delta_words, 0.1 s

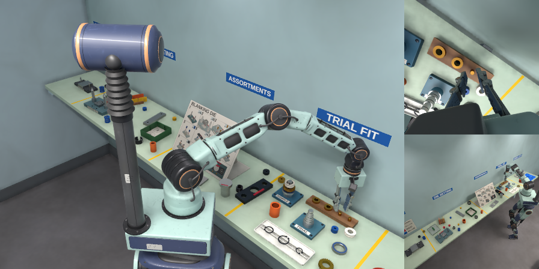R 565 1023 1074, 0 100 1, 100 0 2, 29. Base. Camera 1089, 0 53 85, 100 0 0

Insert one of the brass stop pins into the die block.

R right 0 tipaway 0
